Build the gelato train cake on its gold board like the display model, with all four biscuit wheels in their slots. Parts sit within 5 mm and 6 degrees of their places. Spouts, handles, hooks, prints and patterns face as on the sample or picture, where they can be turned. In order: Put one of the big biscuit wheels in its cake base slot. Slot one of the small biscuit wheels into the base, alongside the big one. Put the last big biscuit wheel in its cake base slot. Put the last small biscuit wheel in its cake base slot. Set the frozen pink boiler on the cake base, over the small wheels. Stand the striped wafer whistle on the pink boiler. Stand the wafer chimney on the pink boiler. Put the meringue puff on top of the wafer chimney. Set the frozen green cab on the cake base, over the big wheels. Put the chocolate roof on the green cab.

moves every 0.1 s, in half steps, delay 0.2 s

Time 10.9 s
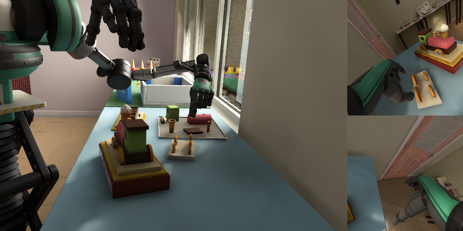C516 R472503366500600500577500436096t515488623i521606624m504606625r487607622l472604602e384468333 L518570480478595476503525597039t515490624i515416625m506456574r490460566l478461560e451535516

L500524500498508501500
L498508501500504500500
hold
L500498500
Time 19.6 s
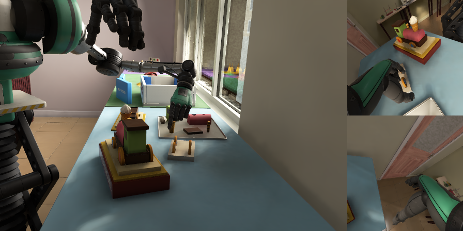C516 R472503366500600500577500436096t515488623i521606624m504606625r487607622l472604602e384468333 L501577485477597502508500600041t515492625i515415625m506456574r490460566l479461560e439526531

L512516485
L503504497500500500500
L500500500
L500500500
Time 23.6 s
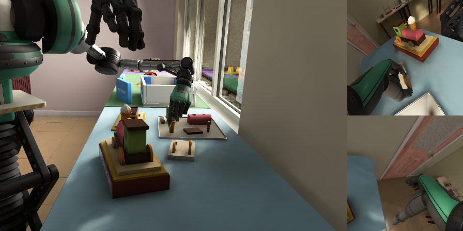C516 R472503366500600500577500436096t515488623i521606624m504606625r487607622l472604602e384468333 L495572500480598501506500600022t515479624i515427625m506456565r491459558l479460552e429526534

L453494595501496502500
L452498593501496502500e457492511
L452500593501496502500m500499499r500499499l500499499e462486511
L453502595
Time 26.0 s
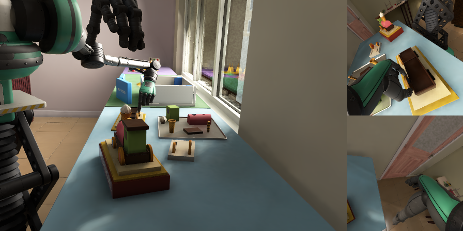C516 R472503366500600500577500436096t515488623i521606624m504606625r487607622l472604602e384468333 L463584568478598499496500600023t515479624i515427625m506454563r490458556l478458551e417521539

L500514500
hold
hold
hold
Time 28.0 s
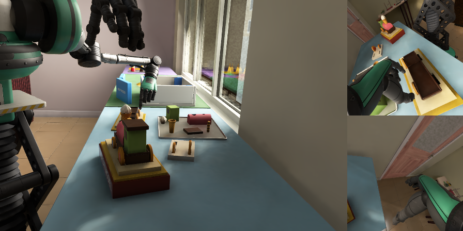C516 R472503366500600500577500436096t515488623i521606624m504606625r487607622l472604602e384468333 L468575558483599500497500600042t515493624i515414625m506457574r490460563l478461559e410521539

L546490408497502491500r500500502e494520489
L546494408496502489500e499520490
L546496408496502489500e507522489
L547498405496502489500e511524488
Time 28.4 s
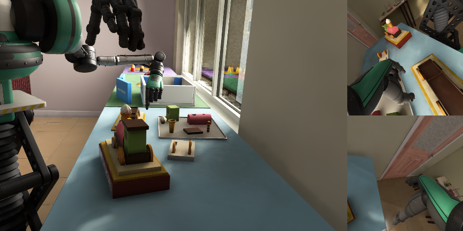C516 R472502366500600500577500436096t515488623i521606624m504606625r487607622l472604602e384468333 L477572541489599500500500600042t515493624i515414625m506457574r490460565l478461559e409526537

L547498405496504489500
L546500408496504489500
L546500408496502489500
L546500408497502491500
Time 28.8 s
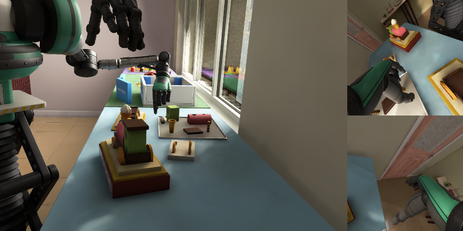C516 R472503366500600500577500436096t515488623i521606624m504606625r487607622l472604602e384468333 L487572520497600498503502600042t515493624i515414625m506457574r490460566l478461559e412531535

L548502407499502490500
L548502407498504488500e535508490
L546502408496504489500e539506491
L547504409496502489500e542506487
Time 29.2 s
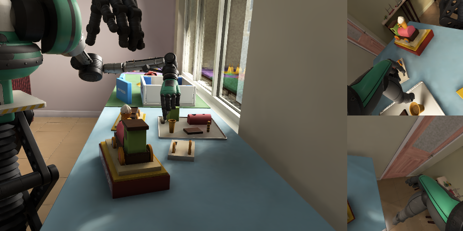C516 R472502366500600500577500436096t515488623i521606624m504606625r487607622l472604602e384468333 L498572497505600497506503600042t515493624i515414625m506457574r490460566l478461559e420533532

L547506409496502489500
L547506409496504489500
L544510415498504488500
L541514422498502488500
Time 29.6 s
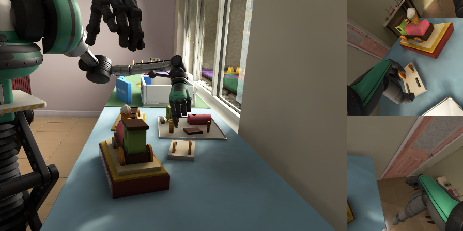C516 R472502366500600500577500436096t515488623i521606624m504606625r487607622l472604602e384468333 L507573479512599494508505600042t515493624i515414625m506457574r490460566l478461559e430534529

L530518441497500492500
L520520461498502494500
L510514481
hold
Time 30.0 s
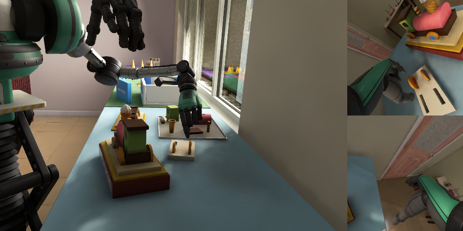C516 R472503366500600500577500436096t515488623i521606624m504606625r487607622l472604602e384468333 L515577463518598493510505599042t515493624i515414625m506457574r490460566l478461559e437535525

hold
hold
L499512503497500499500
L499524504
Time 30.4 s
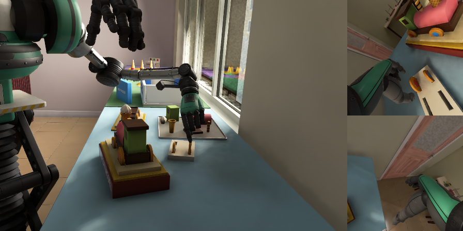C516 R472503366500600500577500436096t515488623i521606624m504606625r487607622l472604602e384468333 L516578463519598492511506599042t515493624i515414625m506457574r490460566l478461559e438536525

L501530502
L502530499
L500532500
L500526500
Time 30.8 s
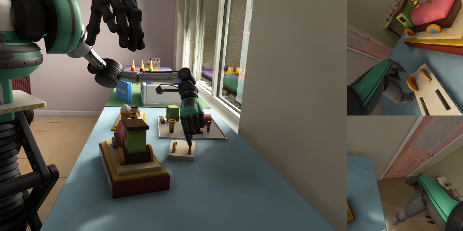C516 R472503366500600500577500436096t515488623i521606624m504606625r487607622l472604602e384468333 L516584463519598491511507599042t515493624i515414625m506457574r490460566l478461559e437537524

L500516500
hold
hold
hold
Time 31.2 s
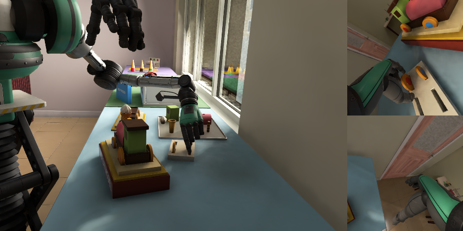C516 R472503366500600500577500436096t515488623i521606624m504606625r487607622l472604602e384468333 L516588463519598491511507599042t515493624i515414625m506457574r490460566l478461559e436539523

hold
Lt500498500i500503500
Lt500492500i500509500
Lt500488500i500511500
Lt500497500i500503500
Lt500494500i500506500m500500498r500500498l501499499
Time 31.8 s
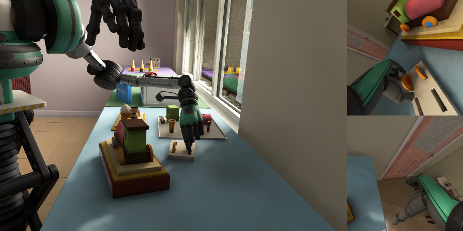C516 R472503366500600500577500436096t515488623i521606624m504606625r487607622l472604602e384468333 L516588463519598491511507599032t515486624i515421625m506457574r490460566l478461559e436539523

Lt501492499i501509499m500500497r500500497l501499497
L498496501m500500497
L498482501t501489499i501511499m500500497r500500497
L497464503498498501500t500489499m500500497r500500497l500500498
L484446516m500500497l500500498
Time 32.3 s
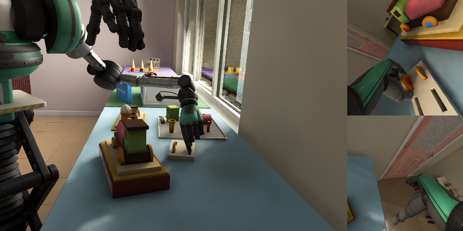C516 R472503366500600500577500436096t515488623i521606624m504606625r487607622l472604602e384468333 L515586463519598491511507599031t515486624i515423625m506457571r490460563l479460556e436538523

L469438532500498500500m500500497r500500497l500499498
L448446552502496499500
L434458566502496499500m500500497r500499497l500499498e423496527
L427472575500496500500e412498520
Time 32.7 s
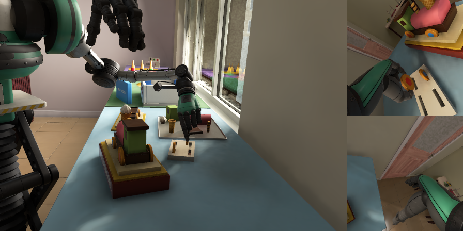C516 R472503366500600500577500436096t515488623i521606624m504606625r487607622l472604602e384468333 L511575468520598491509507599031t515486624i515423626m506457567r491460560l479460554e429537528

L423482578501496502500e407498513
L424488580503496501500m500499498r499499498l500499498
L424494580503496501500
L422498578
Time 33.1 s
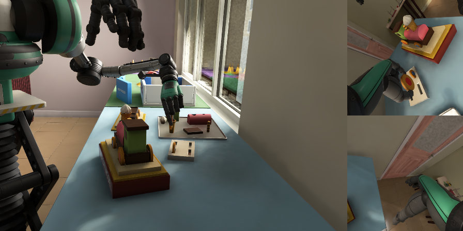C516 R472503366500600500577500436096t515488623i521606624m504606625r487607622l472604602e384468333 L493569487521598493505506600031t515486624i515423626m506456564r490459557l478459552e409536531

L422500578501496502500m500499499r500498499
L422500580
L422502580501496502500e430504469
L424504580503496501500e437506465
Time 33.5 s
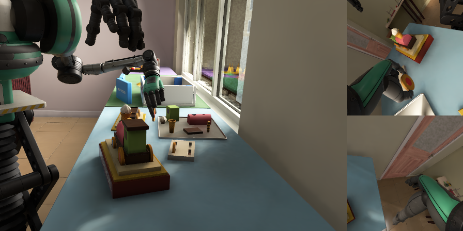C516 R472503366500600500577500436096t515488623i521606624m504606625r487607622l472604602e384468333 L479568502521598494502506600032t515486624i515423626m506455563r490458556l478458551e390535528

L423506578503496501500
L422506578501496502500
L422508578500496500500
L427512575
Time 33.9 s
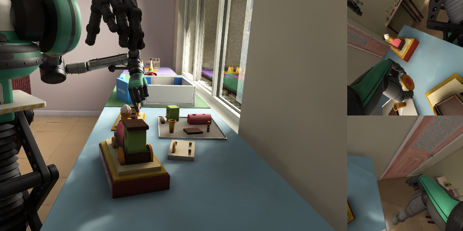C516 R472503366500600500577500436096t515488623i521606624m504606625r487607622l472604602e384468333 L460569521521598495499505600032t515486624i515423626m506455563r490457555l478458551e377534522

L435514567501496502500
L450518551
L466520535503498501500
L483514517
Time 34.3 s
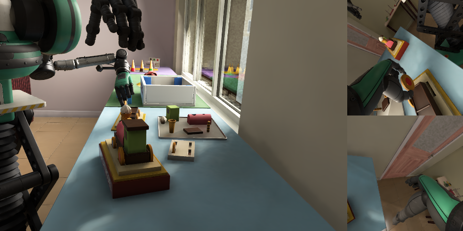C516 R472503366500600500577500436096t515488623i521606624m504606625r487607622l472604602e384468333 L447571535522598496496505600032t515486624i515423626m506455563r490457555l478458551e370531519

hold
L500500500
hold
L500502500
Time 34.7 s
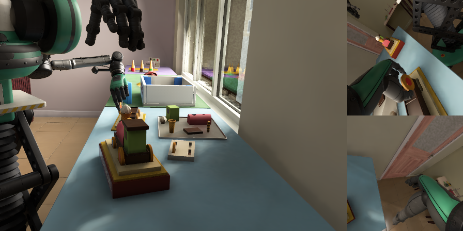C516 R472503366500600500577500436096t515488623i521606624m504606625r487607622l472604602e384468333 L444574538521598497496504600032t515486624i515423626m506455563r490457555l478458551e369530519

L502514499501500502500
L504526499501502504500
L504530499
L500528500501500502500
L500526500
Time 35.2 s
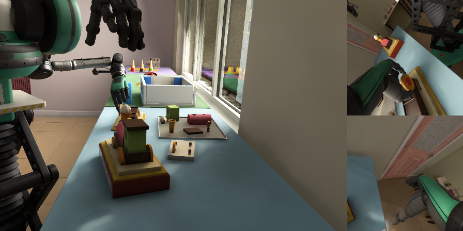C516 R472503366500600500577500436096t515488623i521606624m504606625r487607622l472604602e384468333 L445579538520598497497503600032t515486624i515423626m506455563r490457555l478458551e370531519

L500526500
L500532500498500501500
L502536499
L503520501
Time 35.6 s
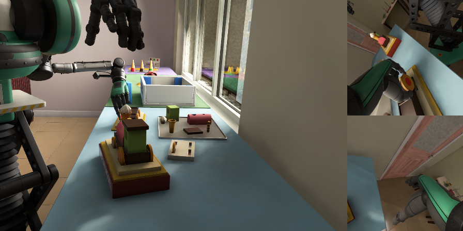C516 R472503366500600500577500436096t515488623i521606624m504606625r487607622l472604602e384468333 L444584538519598498496503600032t514485624i515423626m506455563r490457556l478458551e371533518

hold
hold
L500510500
Lt500490499
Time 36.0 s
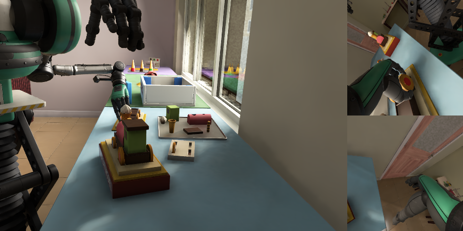C516 R472503366500600500577500436096t515488623i521606624m504606625r487607622l472604602e384468333 L444585538519598497497503600031t514485624i515423626m506455563r490457555l478458551e371533518

hold
hold
L501496502
L501484502
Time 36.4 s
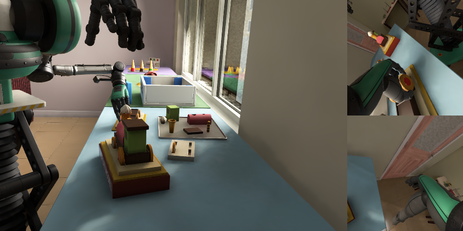C516 R472503366500600500577500436096t515488623i521606624m504606625r487607622l472604602e384468333 L444585538519598497497504600032t514485624i515423626m506455563r490457555l478458551e371533518

L503478501
L500478500t499489499
L499486498
hold
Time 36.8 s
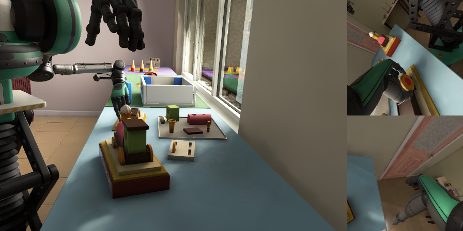C516 R472503366500600500577500436096t515488623i521606624m504606625r487607622l472604602e384468333 L445582538519598497497504600032t514486624i515423626m506455563r490457555l478458551e371532519

hold
hold
L498504501501498496500
L498506501500496489500
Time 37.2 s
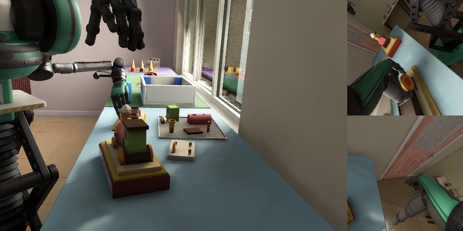C516 R472502366500600500577500436096t515488623i521606624m504606625r487607622l472604602e384468333 L444581538519598497497504600032t513485624i515423626m506455563r490457555l478458551e370532519

L497508499500496487500
L497508499500496487500
L500510500
L500512500
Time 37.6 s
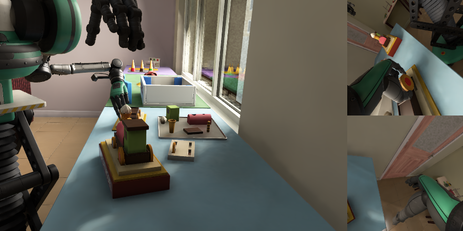C516 R472503366500600500577500436096t515488623i521606624m504606625r487607622l472604602e384468333 L444583538527596498494504600032t512485624i515423626m506455563r490457555l478458551e368534515

hold
hold
L500500500
hold
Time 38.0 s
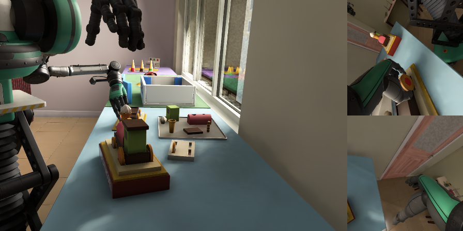C516 R472503366500600500577500436096t515488623i521606624m504606625r487607622l472604602e384468333 L444584538528596498494504600032t512485624i515423626m506455563r490457555l478458551e368534514

hold
L500504500
L498508501
L500510500
L499510498
L499506498
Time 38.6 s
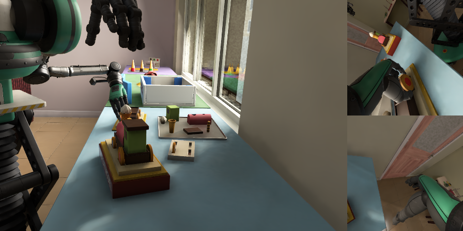C516 R472503366500600500577500436096t515488623i521606624m504606625r487607622l472604602e384468333 L444585538528596498494504600032t512485624i515423626m506455563r490457555l478458551e368535514

L500502500
hold
hold
L502500499500500506500
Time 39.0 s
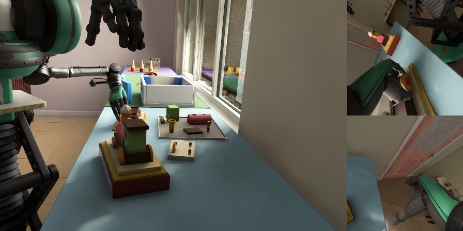C516 R472503366500600500577500436096t515488623i521606624m504606625r487607622l472604602e384468333 L444587538528596498494504600032t512485624i515423626m506455563r490457555l478458551e368535514

L503500501500500511500
L503500501501500508500
hold
hold
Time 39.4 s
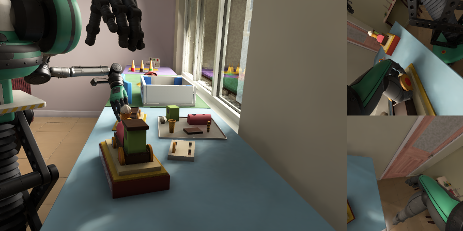C516 R472503366500600500577500436096t515488623i521606624m504606625r487607622l472604602e384468333 L445587538523597498494504600031t512485624i515423626m506455563r490457555l478458551e370534516

L500498500t501492499i501508499
Lt500497500i500503500
L500498500498500501500t500501500i500499500
Lt500501500i500499500
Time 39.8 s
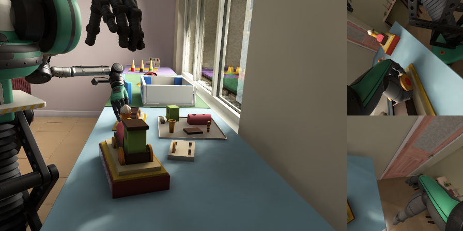C516 R472503366500600500577500436096t515488623i521606624m504606625r487607622l472604602e384468333 L445587538523597498493503600032t512486624i515422626m506455563r490457556l478458551e370534516

Lt500502500i500498500
Lt500503500i500498500
Lt500506500i500494500m500501502r500501501l500501501
L500496500t501506500i500494500m500501505r500501502
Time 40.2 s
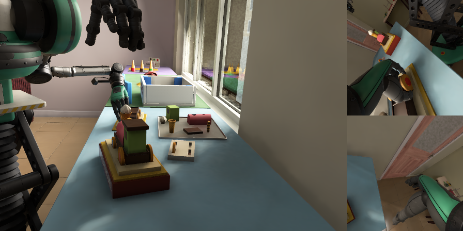C516 R472503366500600500577500436096t515488623i521606624m504606625r487607622l472604602e384468333 L445586538523597497493504600035t512487624i515420626m506455563r490457555l478458551e370534516

L500484500t502503500m500500506r500502506l501502505
L501470497m500500506r500501504l500501503
L507462491t502500500m500500506r500503505l501501506
L518460479500502500500t501500500m500501505r500502504
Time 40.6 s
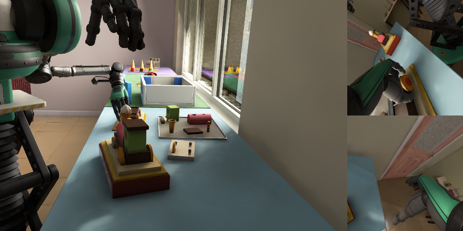C516 R472503366500600500577500436096t515488623i521606624m504606625r487607622l472604602e384468333 L445584538523597497493504600043t514493624i515414626m506455568r490459559l478460554e369534516

L535466456l501501504
L551474435503504501500r500500502l500500502
L561484426503506501500m500500501l500500501
L564490422500506500500r500499501
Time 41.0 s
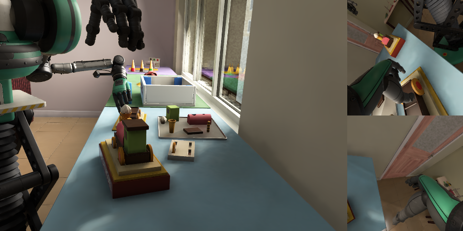C516 R472502366500600500577500436096t515488623i521606624m504606625r487607622l472604602e384468333 L450577531522597498495504600042t515493624i515414626m506456574r490461564l479461559e371534517

L563492421500504500500r500499501
L561494421500504500500r500499501
L563496421500506500500
L563498421500506500500
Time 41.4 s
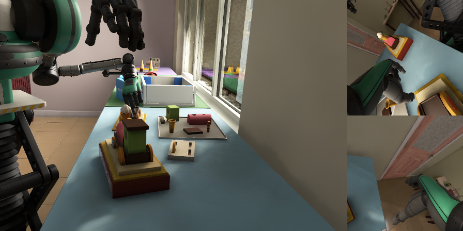C516 R472503366500600500577500436096t515488623i521606624m504606625r487607622l472604602e384468333 L465574511521598498499502600042t515493624i515414626m506456574r490460565l479461559e379538520

L563498421500504500500
L563500421500504500500
L563500421500506500500
L563502421500506500500
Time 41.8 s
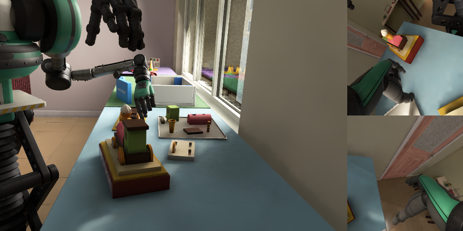C516 R472503366500600500577500436096t515488623i521606624m504606625r487607622l472604602e384468333 L477574496520598498503501600042t515493624i515414626m506456574r490460566l479461559e393542523

L561504421500504500500
L562504423500504500500
L559508426500504500500
L553512435500504500500
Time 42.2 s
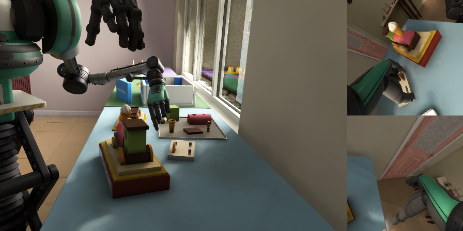C516 R472503366500600500577500436096t515488623i521606624m504606625r487607622l472604602e384468333 L493575476519598498507501600042t515493624i515414626m506456574r490460566l479461559e411545523

L540516450499504498500
L527518467
L511512483
L502504495500500500500
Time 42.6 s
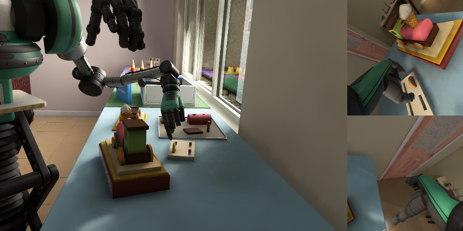C516 R472503366500600500577500436096t515488623i521606624m504606625r487607622l472604602e384468333 L501578466519598498510500600042t515493624i515414626m506456574r490460566l479461559e423545521

hold
hold
Lt500498500i500501500
Lt500495500i500503500
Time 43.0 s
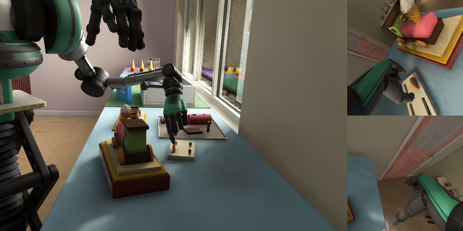C516 R472503366500600500577500436096t515488623i521606624m504606625r487607622l472604602e384468333 L502579464519598498510500600042t515492624i515414626m506456574r490460566l479461559e424546520

hold
Lt500496500i500503500
Lt500501500i500500499
Lt500496500i500504500m500500499r500500499l500500499
Lt500499500i500501500m499500500r500500501l501500500
Lt500497500i500504500m499500500r499500500
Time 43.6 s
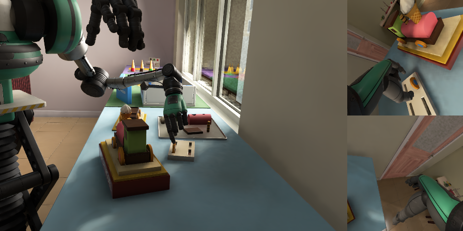C516 R472503366500600500577500436096t515488623i521606624m504606625r487607622l472604602e384468333 L502579464519598498510500600036t515488624i515418625m506456574r490460566l479461559e424546520

L500502500t500501500i500501500m500500501r500500501l500500501
L498510501500502500500
L497520499i500499500
L499528498499500498500
L500530500
